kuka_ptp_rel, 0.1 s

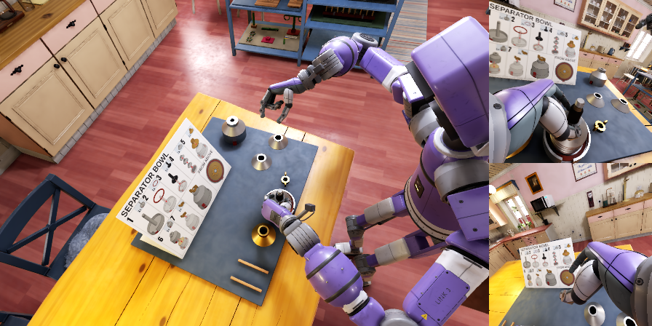R joints 84 74 -44 131 61 -64 107, 493 -194 1227, 39 68 -62, 87 -50 0, 26, tips 15 18 124, 15 75 126, 7 44 74, -10 40 66. L joints 74 45 -66 106 79 -37 46, 481 -10 1018, -25 -70 -67, -94 35 -1, 23, tips 15 -20 124, 15 -71 126, 7 -44 66, -10 -42 59. Torso joints 483. Base. Camera 536 397 1874, 6 -55 -84, -100 2 -8

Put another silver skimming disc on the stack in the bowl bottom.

R: GRIP(25.8)
L: PTP_REL {A1 0.21, A2 0.37, A3 0.44, A4 0.49, A5 0.10, A6 -0.32, A7 1.05}
L: GRIP(27.8)
L: SET_thumb({thumb_x 0.0, thumb_y 2.4, thumb_z 0.0})
L: SET_index({index_x 0.0, index_y -2.9, index_z 0.0})
